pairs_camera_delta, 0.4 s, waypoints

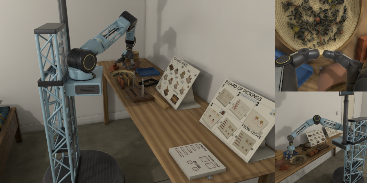R -101 -230 2355, -12 89 44, -79 -35 50, 7, tips 0 -16 158, 30 125 157, 0 14 161, -30 124 157. Base. Camera 1520, 1 -93 -38

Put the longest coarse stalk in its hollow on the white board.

position x=-14 y=+55 z=+12 rotation rx=-0.9 ry=+1.0 rz=-0.7 grip=+1 thumb thumb_x=+0 thumb_y=-1 thumb_z=+0 index index_x=+0 index_y=+0 index_z=+0 middle middle_x=+0 middle_y=+0 middle_z=+0 ring ring_x=+0 ring_y=-1 ring_z=+1 | base forward=+0 left=+0 turn_left=+0.0
